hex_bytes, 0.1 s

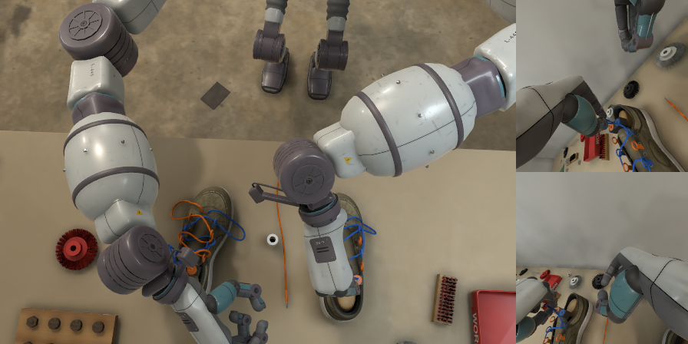R -2 839 -21, 78 61 15, 9 14 -99, 3, tips 24 41 133, 27 75 136, 9 55 92. L 147 847 43, 46 88 -13, -5 18 98, 0, tips 21 -48 153, 25 -68 155, 9 -55 79. Base. Camera 1023, -1 96 27, 100 1 0

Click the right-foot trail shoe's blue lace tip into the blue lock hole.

800800800800800800F898008008008008008008008008008157FA8098227DA816FFE800800800800800800800800800800800800
